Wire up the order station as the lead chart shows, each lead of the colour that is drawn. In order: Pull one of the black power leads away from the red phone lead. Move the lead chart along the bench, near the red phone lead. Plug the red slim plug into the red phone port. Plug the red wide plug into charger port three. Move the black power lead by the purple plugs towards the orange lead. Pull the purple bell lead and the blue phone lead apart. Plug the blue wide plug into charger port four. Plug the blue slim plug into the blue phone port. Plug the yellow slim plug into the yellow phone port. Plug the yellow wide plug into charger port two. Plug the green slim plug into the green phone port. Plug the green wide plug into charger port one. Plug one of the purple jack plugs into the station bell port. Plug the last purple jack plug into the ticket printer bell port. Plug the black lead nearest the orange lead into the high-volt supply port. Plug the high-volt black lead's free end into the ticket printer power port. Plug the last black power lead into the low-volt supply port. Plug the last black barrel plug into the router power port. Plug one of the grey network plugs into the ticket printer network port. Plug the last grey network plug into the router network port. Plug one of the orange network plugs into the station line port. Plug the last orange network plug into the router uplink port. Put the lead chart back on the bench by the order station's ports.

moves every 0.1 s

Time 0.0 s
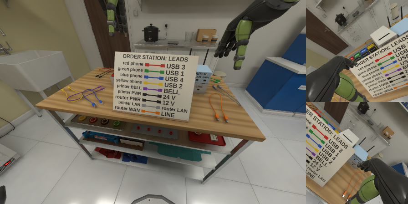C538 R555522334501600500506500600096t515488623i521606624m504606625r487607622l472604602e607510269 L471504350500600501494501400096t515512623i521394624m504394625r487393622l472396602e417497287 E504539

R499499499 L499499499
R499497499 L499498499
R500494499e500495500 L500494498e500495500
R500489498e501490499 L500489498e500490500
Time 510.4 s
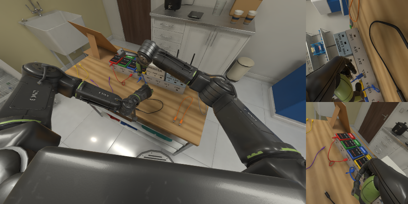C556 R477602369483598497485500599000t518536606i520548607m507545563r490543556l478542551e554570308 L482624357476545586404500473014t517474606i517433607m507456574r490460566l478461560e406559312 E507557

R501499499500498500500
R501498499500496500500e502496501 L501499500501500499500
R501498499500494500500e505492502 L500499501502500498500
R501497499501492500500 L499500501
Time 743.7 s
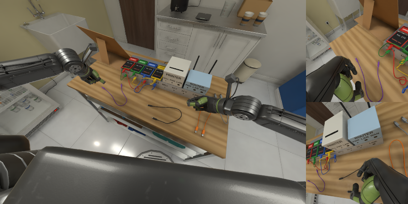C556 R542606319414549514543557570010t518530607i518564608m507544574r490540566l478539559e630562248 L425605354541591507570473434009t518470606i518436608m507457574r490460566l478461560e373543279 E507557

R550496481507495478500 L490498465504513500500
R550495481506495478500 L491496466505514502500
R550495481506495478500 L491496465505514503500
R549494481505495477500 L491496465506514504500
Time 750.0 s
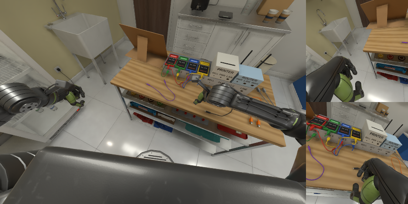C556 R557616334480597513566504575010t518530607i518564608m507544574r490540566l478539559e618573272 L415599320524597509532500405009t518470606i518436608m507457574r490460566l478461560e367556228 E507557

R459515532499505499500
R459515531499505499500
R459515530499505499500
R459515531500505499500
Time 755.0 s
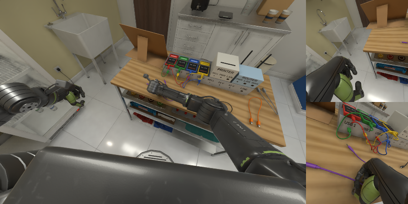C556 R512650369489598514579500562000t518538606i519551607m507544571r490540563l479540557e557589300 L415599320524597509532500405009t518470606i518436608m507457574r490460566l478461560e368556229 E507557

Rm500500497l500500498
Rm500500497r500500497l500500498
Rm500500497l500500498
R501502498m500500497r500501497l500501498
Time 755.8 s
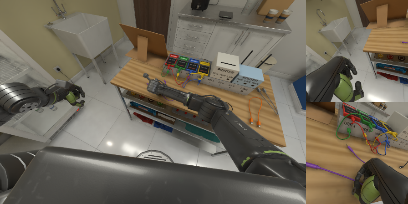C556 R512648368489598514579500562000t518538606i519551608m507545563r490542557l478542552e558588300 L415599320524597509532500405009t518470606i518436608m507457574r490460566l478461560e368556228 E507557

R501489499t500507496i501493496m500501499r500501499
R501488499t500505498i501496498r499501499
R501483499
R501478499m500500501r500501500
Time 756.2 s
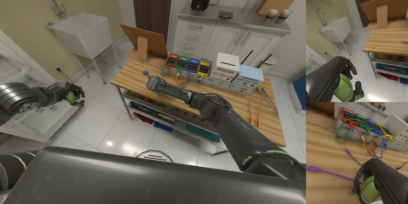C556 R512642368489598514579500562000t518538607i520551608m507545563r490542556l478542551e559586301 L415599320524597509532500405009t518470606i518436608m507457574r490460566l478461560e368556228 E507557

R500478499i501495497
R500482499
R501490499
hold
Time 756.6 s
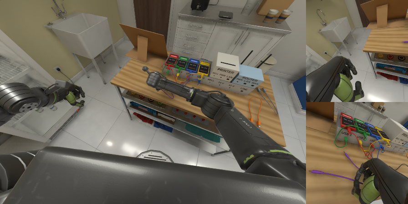C556 R512637368489598514579500562000t518538607i520551608m507545564r490543556l478542551e560584303 L415599320524597509532500405009t518470606i518436608m507457574r490460566l478461560e368556228 E507557

hold
hold
hold
hold
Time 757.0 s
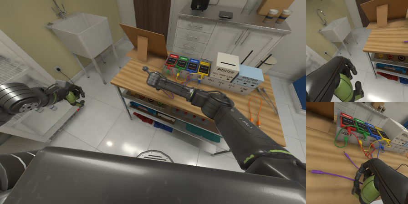C556 R512637368489598514579500562000t518538607i520551608m507545564r490543556l478542551e560584303 L415599320524597509532500405009t518470606i518436608m507457574r490460566l478461560e368556228 E507557

R501490498500497500500
R501481497500495500500e509490504
R502473497500493500500
R501469496500491500500
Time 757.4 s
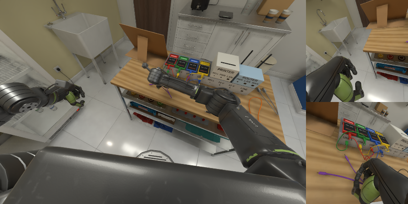C556 R512628368488598513573500568000t518538607i520551608m507545564r490543556l478542551e564580304 L415599320524597509532500405009t518470606i518436608m507457574r490460566l478461560e368556228 E507557

R501464496500490500500
R501463495500490500500
R501462495500489500500e514481504
R501461495500489500500e514479504
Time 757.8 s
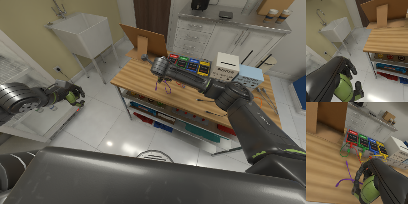C556 R512612366487599511562500579000t518538607i520551608m507545564r490543556l478542551e570574305 L415599320524597509532500405009t518470606i518436608m507457574r490460566l478461560e368556228 E507557

R501461495500488500500
R502461494500487501500
R502462493500485501500
R502463492500483500500
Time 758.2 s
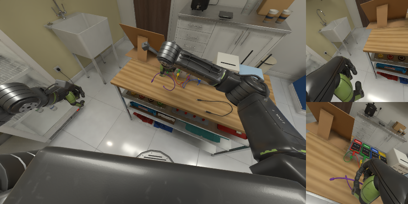C556 R512596363484598508544500590000t518538607i520551608m507545564r490543556l478542551e577566306 L415599320524597509532500405009t518470606i518436608m507457574r490460566l478461560e368556228 E507557

R502466490500481500500
R502470489500480500500e517484497
R502472489500480500500
R502474489500480501500
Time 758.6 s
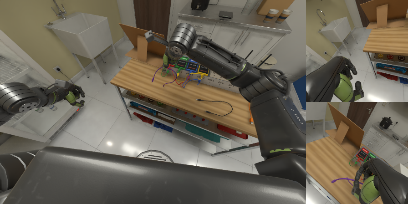C556 R513583359483599502515500599000t518538607i520551608m507545564r490543556l478542551e584559305 L415599320524597509532500405009t518470606i518436608m507457574r490460566l478461560e368556228 E507557

R502475489500479501500
R501476489500480500500
R501476489500480500500
R502476489500480501500
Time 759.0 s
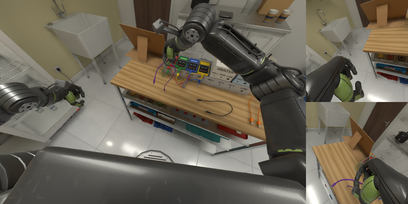C556 R513573355483599497485500599000t518538607i520551608m507545564r490543556l478542551e589556303 L415599320524597509532500405009t518470606i518436608m507457574r490460566l478461560e368556228 E507557

R502476489500480501500
R502476489501479501500
R502477489500480500500
R501477489500480500500e503490499
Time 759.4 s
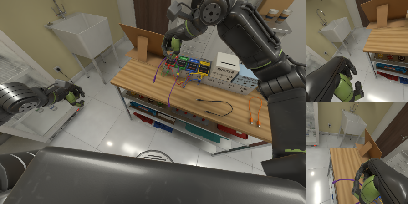C556 R513563350485599492456500590000t518538607i520551608m507545564r490543556l478542551e592553302 L415599320524597509532500405009t518470606i518436608m507457574r490460566l478461560e368556228 E507557

R501476489500480500500
R502476489500480500500
R501476488500480501500
R501476488500479501500
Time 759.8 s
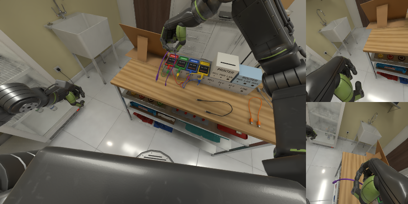C556 R513554345487598488431500572000t518538607i520551608m507545564r490543556l478542551e591548302 L415599320524597509532500405009t518470606i518436608m507457574r490460566l478461560e368556228 E507557

R501477489500480500500
R502478489500481500500
R501480490500483500500
R501482491500485500500
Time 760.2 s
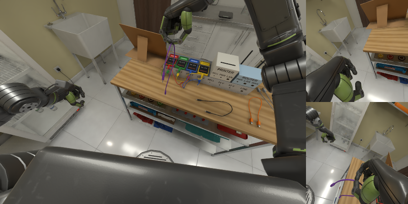C556 R514545341492598485414500550000t518538607i520551608m507545564r490543556l478542551e588544304 L415599320524597509532500405009t518470606i518436608m507457574r490460566l478461560e368556228 E507557

R501485492500487500500
R502488493500490500500
R502491495500492500500
R501493496500495500500
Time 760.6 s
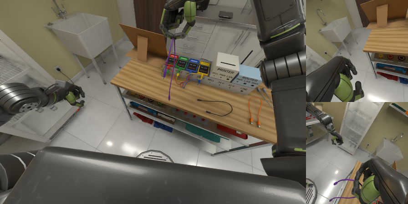C556 R514540339494598484407501537000t518538607i520551608m507545564r490543556l478542551e585541305 L415599320524597509532500405009t518470606i518436608m507457574r490460566l478461560e368556228 E507557

R501496497500497500500
hold
hold
hold
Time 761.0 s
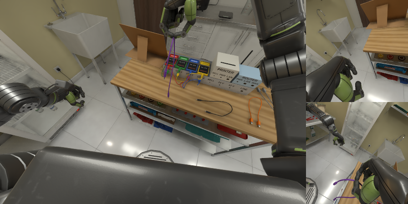C556 R514540339494598483406501535000t518538607i520551608m507545564r490543556l478542551e584541305 L415599320524597509532500405009t518470606i518436608m507457574r490460566l478461560e368556228 E507557

hold
hold
hold
hold
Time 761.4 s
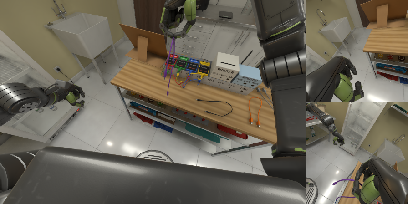C556 R514540339494598483407501536000t518538607i520551608m507545564r490543556l478542551e584541305 L415599320524597509532500405009t518470606i518436608m507457574r490460566l478461560e368556228 E507557

hold
hold
hold
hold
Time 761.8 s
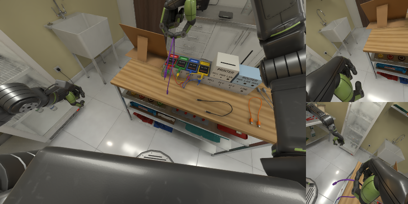C556 R514540339494598483407501536000t518538607i520551608m507545564r490543556l478542551e584541305 L415599320524597509532500405009t518470606i518436608m507457574r490460566l478461560e368556228 E507557

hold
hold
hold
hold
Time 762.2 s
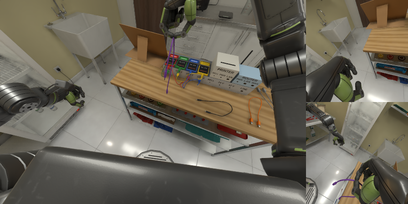C556 R514540339494598483407501536000t518538607i520551608m507545564r490543556l478542551e584541305 L415599320524597509532500405009t518470606i518436608m507457574r490460566l478461560e368556228 E507557

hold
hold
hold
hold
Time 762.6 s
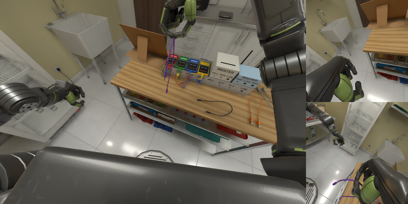C556 R514540339494598483407501536000t518538607i520551608m507545564r490543556l478542551e584541305 L415599320524597509532500405009t518470606i518436608m507457574r490460566l478461560e368556228 E507557

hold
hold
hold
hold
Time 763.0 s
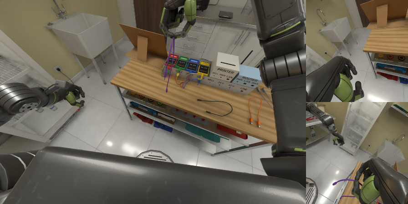C556 R514540339494598483407501536000t518538607i520551608m507545564r490543556l478542551e584541305 L415599320524597509532500405009t518470606i518436608m507457574r490460566l478461560e368556228 E507557

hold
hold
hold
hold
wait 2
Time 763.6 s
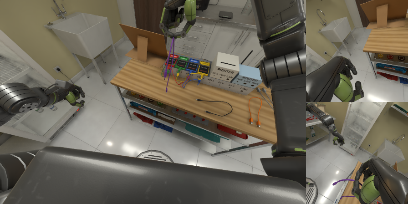C556 R514540339494598483407501536000t518538607i520551608m507545564r490543556l478542551e584541305 L415599320524597509532500405009t518470606i518436608m507457574r490460566l478461560e368556228 E507557

B500498500
B500492500
B500485501
B500477501
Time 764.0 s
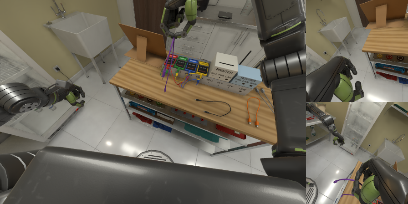C556 R515540339495598483407501536000t518538607i520551608m507545564r490543556l478542551e585541305 L416600320525597508532500405009t518470606i518436608m507457574r490460566l478461560e368556228 E507557

B499470501
B499463501
B499458502
B499452502
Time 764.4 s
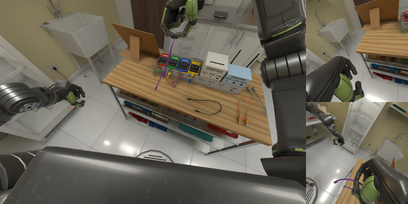C556 R515540339494598483407501536000t518538607i520551608m507545564r490543556l478542551e582541306 L416599320524597509532500405009t518470606i518436608m507457574r490460566l478461560e365556229 E507557

B499447502
B500443502
B500439503
B499436503
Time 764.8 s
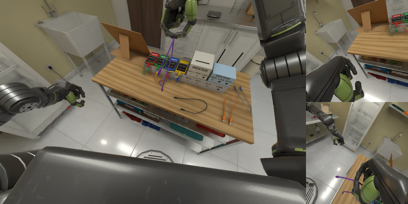C556 R514540339494598483407501536000t518538607i520551608m507545564r490543556l478542551e581541306 L416599320524597509532500405009t518470606i518436608m507457574r490460566l478461560e365556229 E507557

B499432503
B499431503
B499430503
B499429503
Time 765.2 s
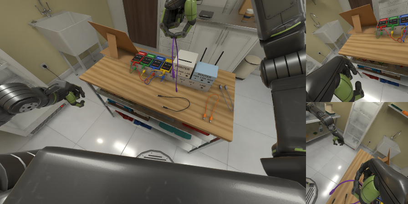C556 R514540339494598483407501536000t518538607i520551608m507545564r490543556l478542551e580541306 L415599320524597509532500405009t518470606i518436608m507457574r490460566l478461560e364556229 E507557

B499430503
B499432502
B499433502
B499436503
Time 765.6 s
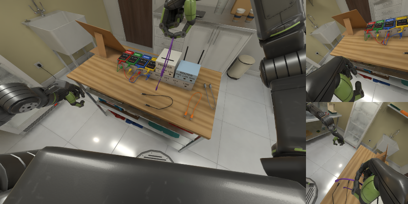C556 R514540339494598483407501536000t518538607i520551608m507545564r490543556l478542551e580541306 L415599320524597509532500405009t518470606i518436608m507457574r490460566l478461560e364556229 E507557

B499439503
B499444502
B499448502
B499453502
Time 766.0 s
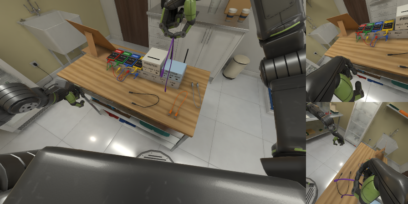C556 R514540339494598483407501536000t518538607i520551608m507545564r490543556l478542551e581541306 L415599320524597509532500405009t518470606i518436608m507457574r490460566l478461560e364556229 E507557

B500459502
B500466501
B499472501
B499479501
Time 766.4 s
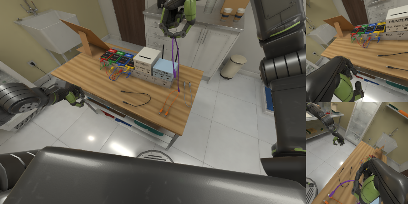C556 R514540339494598483407500536000t518538607i520551608m507545564r490543556l478542551e582541306 L415599320524597509532500405009t518470606i518436608m507457574r490460566l478461560e365556228 E507557

B500486501
B500494500
hold
hold
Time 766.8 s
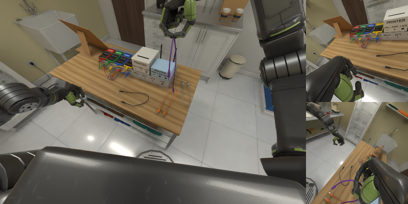C556 R514540339494598483407501536000t518538607i520551608m507545564r490543556l478542551e583541306 L415599320524597509532500405009t518470606i518436608m507457574r490460566l478461560e367556228 E507557

hold
hold
hold
hold
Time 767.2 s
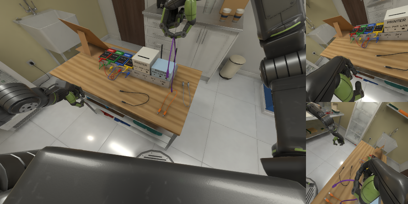C556 R514540339494598483407501536000t518538607i520551608m507545564r490543556l478542551e584541306 L415599320524597509532500405009t518470606i518436608m507457574r490460566l478461560e368556228 E507557

hold
hold
hold
hold
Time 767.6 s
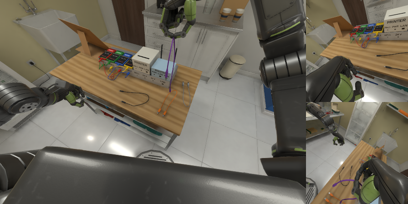C556 R514540339494598483407501536000t518538607i520551608m507545564r490543556l478542551e584541305 L415599320524597509532500405009t518470606i518436608m507457574r490460566l478461560e368556228 E507557

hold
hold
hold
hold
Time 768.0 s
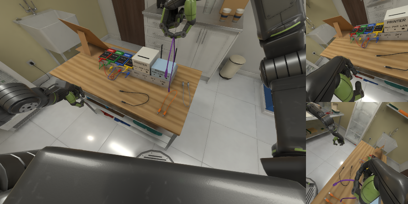C556 R514540339494598483407501536000t518538607i520551608m507545564r490543556l478542551e584541306 L415599320524597509532500405009t518470606i518436608m507457574r490460566l478461560e368556228 E507557

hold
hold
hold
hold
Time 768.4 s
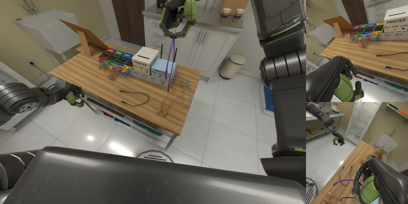C556 R514540339494598483407501536000t518538607i520551608m507545564r490543556l478542551e584541305 L415599320524597509532500405009t518470606i518436608m507457574r490460566l478461560e368556228 E507557

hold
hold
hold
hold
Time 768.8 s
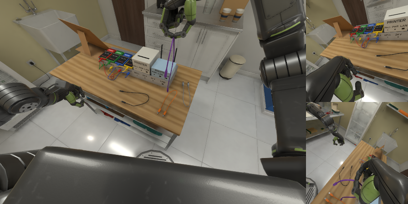C556 R514540339494598483407501536000t518538607i520551608m507545564r490543556l478542551e584541305 L415599320524597509532500405009t518470606i518436608m507457574r490460566l478461560e368556228 E507557

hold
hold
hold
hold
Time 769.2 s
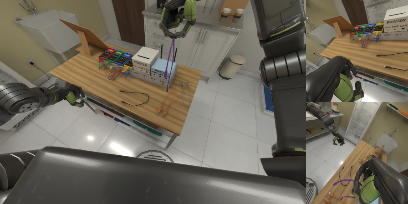C556 R514540339494598483407501536000t518538607i520551608m507545564r490543556l478542551e584541305 L415599320524597509532500405009t518470606i518436608m507457574r490460566l478461560e368556228 E507557

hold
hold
R491499501 L501500502500503505500t500502500i500499500
R479499504 L502502505500507510500
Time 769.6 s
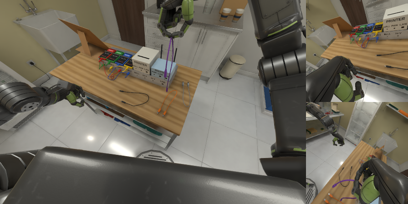C556 R511540340494598483407501536000t518538607i520551608m507545564r490543556l478542551e582541306 L415600321520598508529502404010t518471606i518435608m507457574r490460566l478461560e367555230 E507557

R467498508 L502505509501511515500
R459498509 L501507511501514519500
R457498509t500506497 L503508512501516522500
R461498508t500507496i500494496 L506508513501517523500
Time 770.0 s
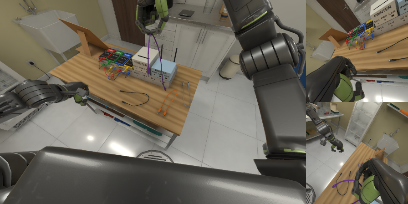C556 R494539344495598483406501535000t518538607i520551608m507545564r490543556l478542551e569537309 L415604326492599507506508401011t518472606i518435608m507457574r490460566l478461560e366551241 E507557

R471499506i501493496m500500499 L510508514502518523500
R482499503t500508495i501492495 L513508514503518522500
R492498501t500507496i500493495 L518508514503519521500
Rt498505497i497496497 L522508514504519520500
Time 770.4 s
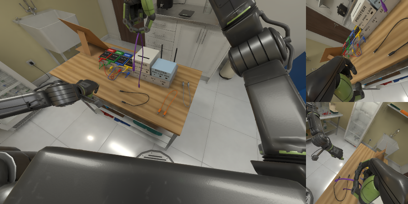C556 R486539346495598484407501535000t520538607i522551608m507545563r490543556l478542551e561535310 L420607333464592517476508403011t518472606i518435608m507457574r490460566l478461560e367549258 E507557

R501499498 L527509514505520520500
Rm500500501 L531509513506521519500e516499547
Rt500505497 L538510511507521517500
L544509509508522516500
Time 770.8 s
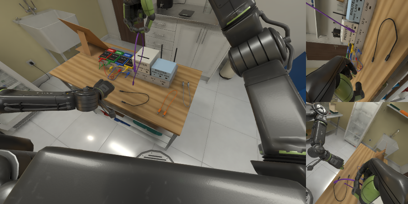C556 R486539346494599484407501536000t518538607i519551608m507545563r490543556l478542551e561535310 L434612340449576539445506417011t518472606i518435608m507457574r490460566l478461560e374548279 E507557

L549509505508521515500
L552508502510520513500e537511548
L554506497510518509500e539513543
L554503492510517507500e542516537
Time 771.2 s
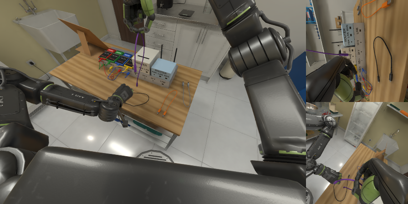C556 R486539346494599484407501536000t518538607i519551608m507545564r490543556l478542551e560535310 L457614341451560564423504437011t518472606i518435608m507457574r490460566l478461560e389554300 E507557

L553502488510514505500e544519533
L553499485510513503500e546520528
L551496482511511502500e547522523
L549494480511509501500e543530515
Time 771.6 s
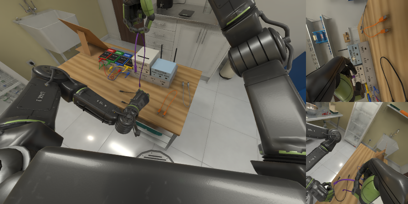C556 R486539346494599484407501536000t518538607i519551608m507545564r490543556l478542551e560535310 L480614335462546580412509453011t518472606i518435608m507457574r490460566l478461560e409563313 E507557

L543493485509507499500e537527508
L533493493508506499500e524519503
L516495504e503511498
L500498511e489501496
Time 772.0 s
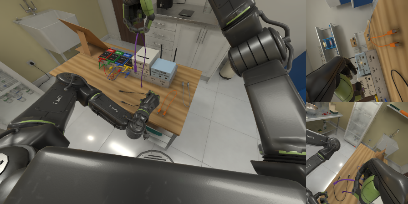C556 R486539346494599484407500536000t518538607i519551608m507545564r490543556l478542551e560535310 L491611335468539586409514460011t518472606i518435608m507457574r490460566l478461560e419572315 E507557

L495499509e489498496
Le495497499
hold
hold
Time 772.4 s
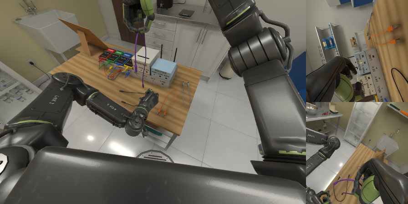C556 R486539346494599484407501536000t518538607i519551608m507545564r490543556l478542551e560535310 L490611337468539586409514460011t518472606i518435608m507457574r490460566l478461560e417571314 E507557

hold
hold
L501499498
hold
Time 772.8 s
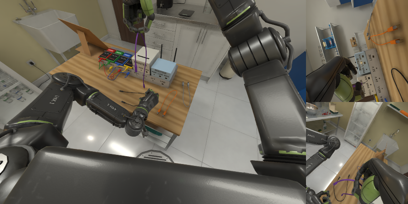C556 R486539346494599484407501536000t518538607i519551608m507545564r490543556l478542551e560535310 L490611336468539586409514460011t518472606i518435608m507457574r490460566l478461560e417571314 E507557

hold
hold
hold
hold
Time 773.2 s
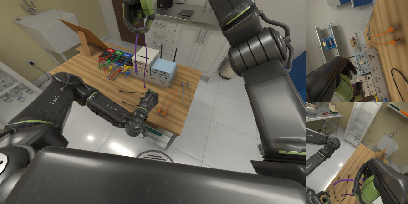C556 R486539346494599484407500536000t518538607i519551608m507545564r490543556l478542551e560535310 L490611336468539586409514460011t518472606i518435608m507457574r490460566l478461560e417571314 E507557

hold
hold
hold
hold
